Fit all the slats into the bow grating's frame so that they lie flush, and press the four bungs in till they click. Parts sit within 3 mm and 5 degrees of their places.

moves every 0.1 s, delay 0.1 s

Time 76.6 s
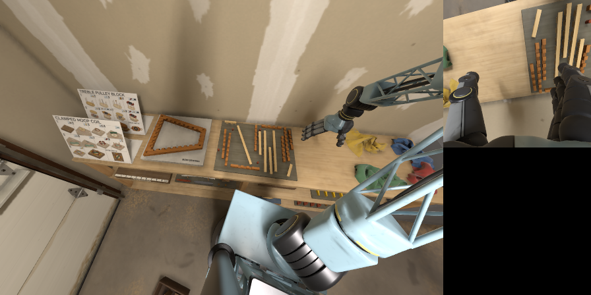C560 R636670360501600500407501537152t500408676i530590678m500590678r470590678e606519284 E521559

hold
E507501
E527503
E556506
E589509
E618512
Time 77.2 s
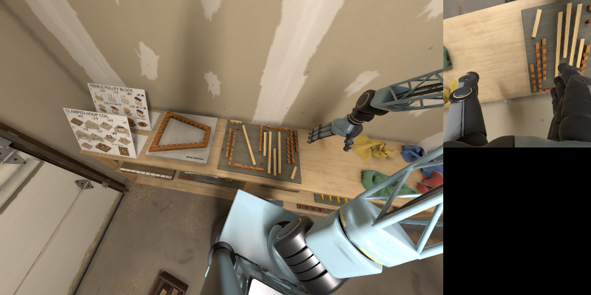C560 R647670348501600500411501545152t500408676i530590678m500590678r470590678e610519275 E526560

E642515
E658517
E666518
E664518
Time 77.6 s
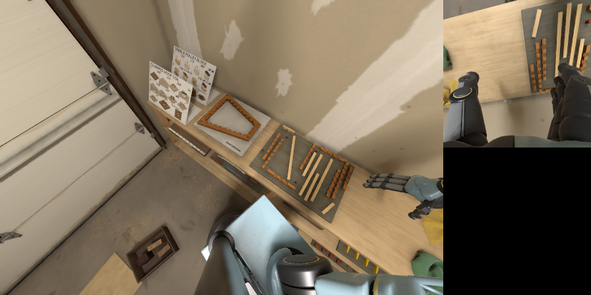C563 R685669255501600500446501584152t500408676i530590678m500590678r470590678e616518211 E557563

E653516
E632514
E605511
E572508
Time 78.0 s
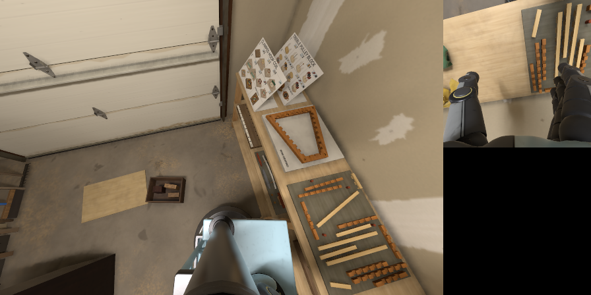C568 R660667136500600499509501600152t500408676i530590678m500590678r470590678e579517144 E595567

hold
hold
hold
hold
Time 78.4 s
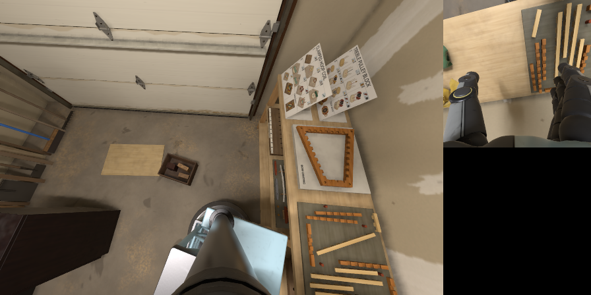C569 R632667100500600499533501594152t500408676i530590678m500590678r470590678e555516127 E609569

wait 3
E496499
E482498
E459496
E431494
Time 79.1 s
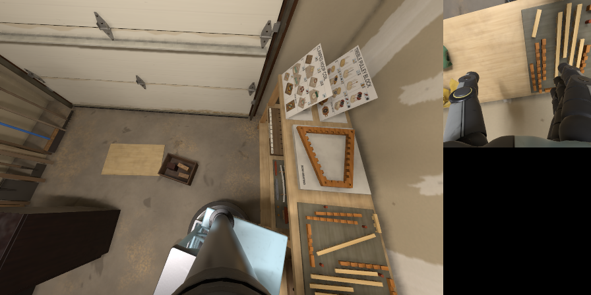C569 R633667101500600499532501595152t500408676i530590678m500590678r470590678e556516127 E608569

E403491
E378489
E356487
E339485
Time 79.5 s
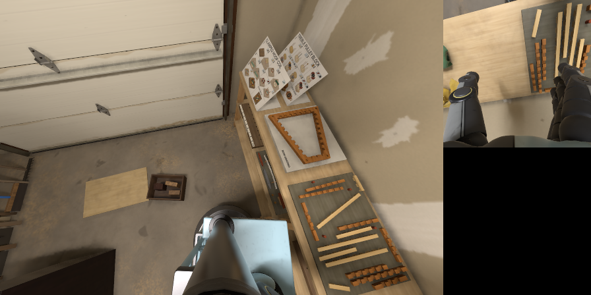C567 R670668155500600499498501600152t500408676i530590678m500590678r470590678e588517153 E588567

E326484
E320483
E319483
E324484
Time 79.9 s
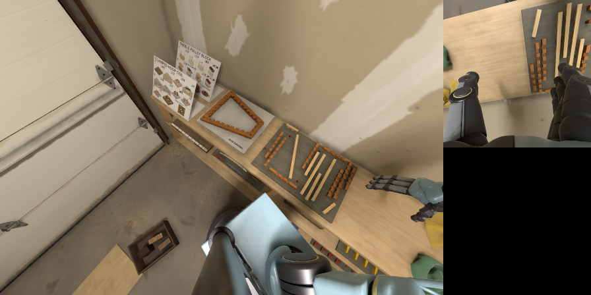C563 R674669301501600500427501569152t500408676i530590678m500590678r470590678e618518241 E543563

E335485
E351486
E372488
E397490
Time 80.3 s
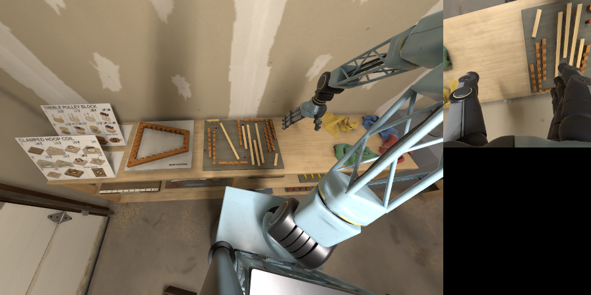C559 R589670397501600500400501507152t500408676i530590678m500590678r470590678e584519315 E503559

E425493
E455496
hold
hold
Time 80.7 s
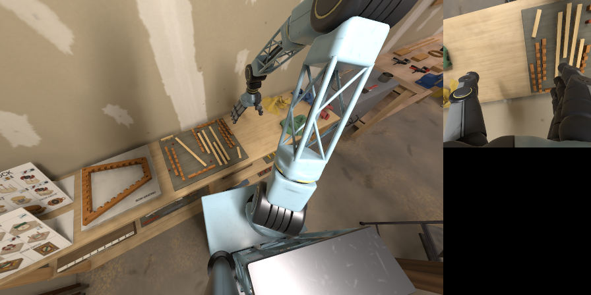C558 R533671417500600501403501475152t500408676i530590678m500590678r470590678e553520337 E485557

hold
hold
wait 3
Ri500505498r500505498
Ri500516492r500516492
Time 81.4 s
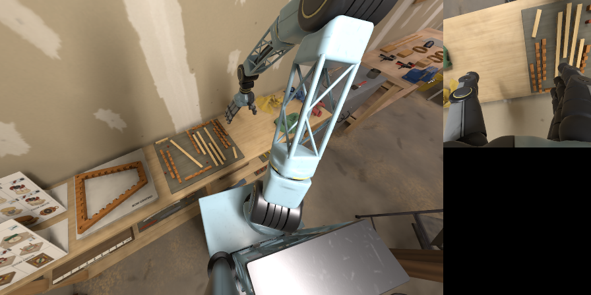C558 R530671417500600501403501474152t500408676i530591678m500590678r470591678e552520338 E484557

Ri500522488r500522488
Ri500523486r500523486
Ri500516489r500516489
Ri500513490r500513490
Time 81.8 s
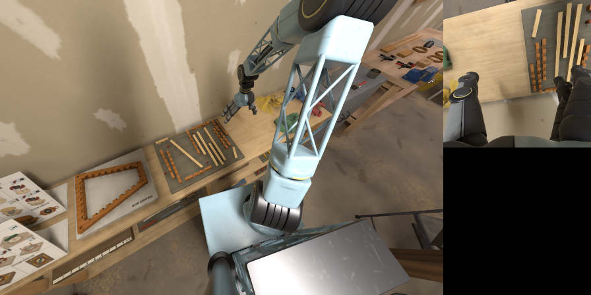C558 R530671417500600501403501474152t500407676i530613666m500590678r470613666e552520338 E484557

Ri500509493r500509493
hold
Rt500502500m500499500
R502500497500503500500t500505500m500495500
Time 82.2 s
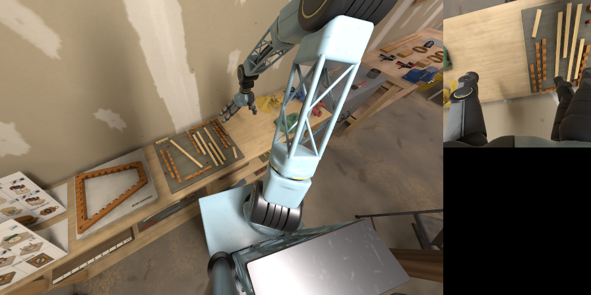C558 R530671417500600501403501474152t500407676i530624657m500590678r470624657e552520338 E484557

R505500494500507500500t500508500m500492500
R510501489500513500500t500510500m500490500
R515503485500519500500t500511500m500490500
R519505480500524500500t500509499m500490499
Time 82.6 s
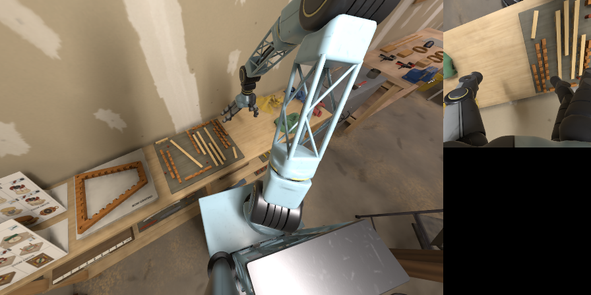C558 R533671414500600501401500487140t500417676i530624657m500580679r470624657e551519337 E484557

R521507477500527500500t500507499m500490499
R522510476499529500500t500506499m500490499
R522511476499529500500t500506500m500489500
R523514476499529500500t500507500m500489500
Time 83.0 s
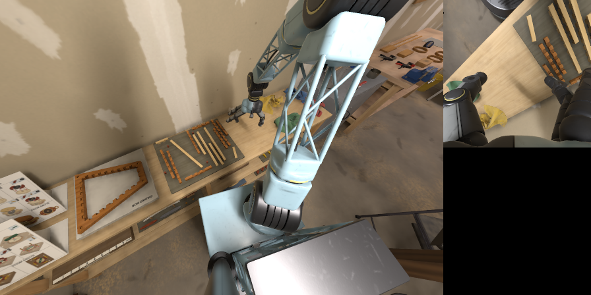C558 R542675405500600500404500527119t500426676i530624657m500568678r470624657e550516332 E484557

R523515476500529499500t500508500m500488500
R523516476500529499500t500509500m500488500
R522516476500529500500t500509500m500488500
R522517476500529500500t500509500m500488496
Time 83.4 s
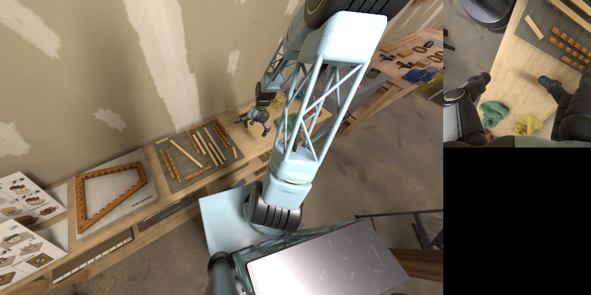C558 R551681395500600500423500564097t500434676i530624657m500554678r470624657e550516331 E484557

R523519476500528500500t500509500m500488491
R522520476499528500500t500509500m500489487
R522520476499529500500t500509500m500490486
R521519479500526499500t500509500m500490491
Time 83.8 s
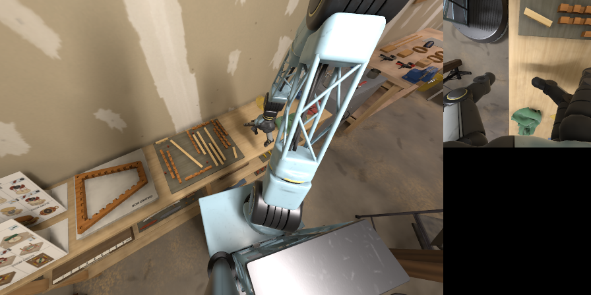C558 R560689384499600500457500590071t500443676i530624657m500538667r470624657e551517333 E484557

R517516481500522499500t500510495m500490495
R512512487500515500500t500511490m500490498
R508508492500510500500t500512485m500490499
R504504496t500511486m500495500
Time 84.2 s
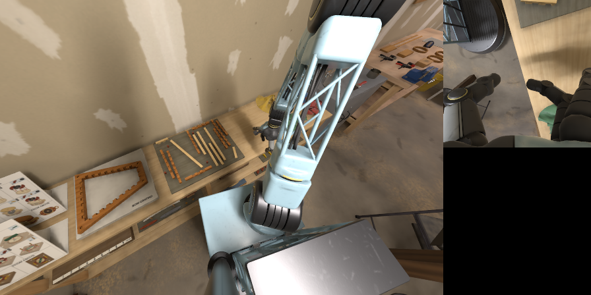C558 R567695378499600500484500599047t500456670i530624657m500526660r470624657e554519336 E484557

Rt500510490m500495500
Rt500508495m500496500
Rt500506499
Rt500506500
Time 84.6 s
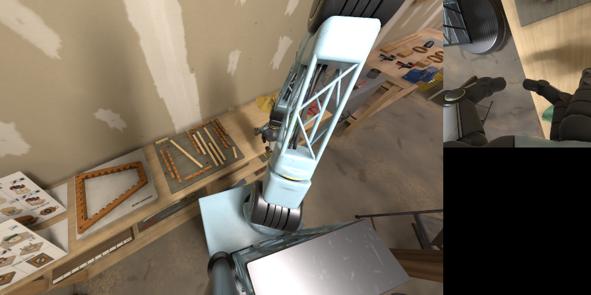C558 R567696377500600500486500599029t500468657i530624657m500520660r470624657e554519337 E484557

Rt500506501
Rt500506500
R500500500500501500500t500505500 B500500502
Rt500505500 B500500506
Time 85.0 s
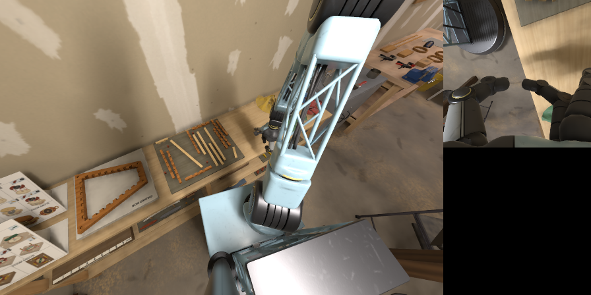C558 R567696377500600500486500599021t500474658i530624657m500519660r470624657e554519336 E484557

Rt500500499m500499500 B500500513
Rt500505498i500497503m500490496r500497503 B500500519
Rt500502500i500500499m500500501r500500499 B500500525
Rt500504499i500499501m500496498r500499501 B500500530
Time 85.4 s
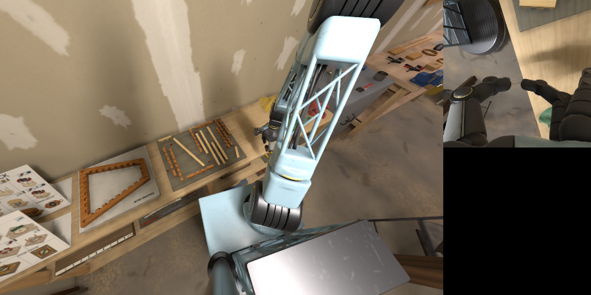C558 R567696377500600500487500599014t500478657i530624658m500515658r470624658e555519336 E484557

Rt500501501i500501499m500505502r500501499 B500500535
R499499500i500504496r500504496 B500500540
Ri500503497r500503497 B500500545
Ri500503497r500503497 B500500551
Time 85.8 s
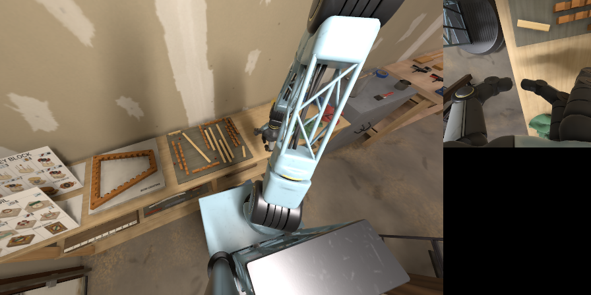C558 R567696377500600500487500599015t500479658i530622659m500518660r470622659e555519336 E484557

R500500500500499500500i500504496r500504496 B500500555
B500500559
B500500563
R499500500 B500500568
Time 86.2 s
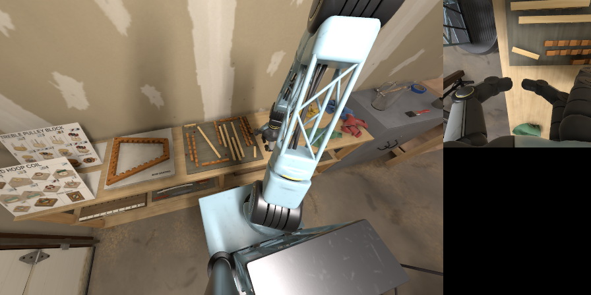C558 R567696377500600500486500599016t500479658i530622660m500518660r470622660e556519336 E484557

B500500571
B500500574
B500500576
B500500579
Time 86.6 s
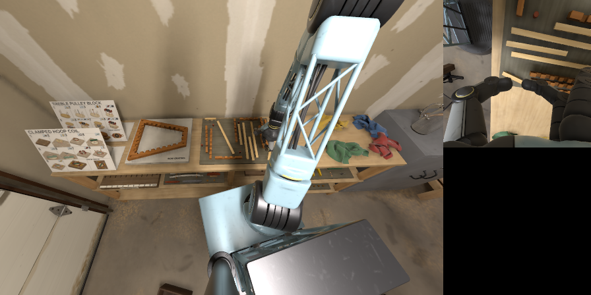C558 R567696377500600500486500599016t500479658i530622660m500518660r470622660e556519336 E484557

B500500581
B500500583
B500500584
B500500585
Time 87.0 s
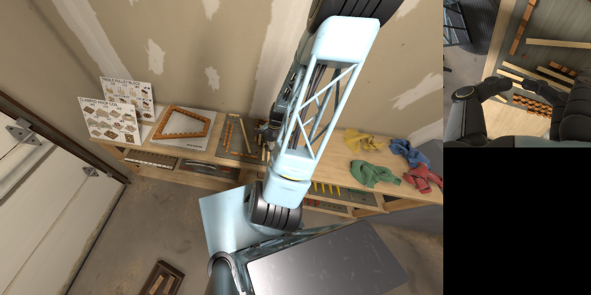C558 R567696377500600500486500599016t500479658i530622660m500518660r470622660e556519336 E484557

B500500585
B500500585
B500500584
B500500584
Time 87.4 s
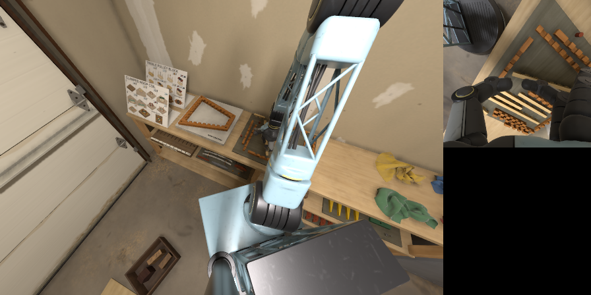C558 R567696377500600500486500599016t500479658i530622660m500518660r470622660e556519336 E484557

B500500583
B500500581
B500500579
B500500577
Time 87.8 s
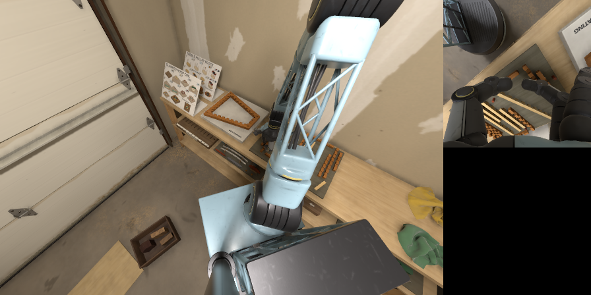C558 R567696377500600500486500599016t500479658i530622660m500518660r470622660e556519336 E484557

B500500574
B500500571
B500500568
B500500564
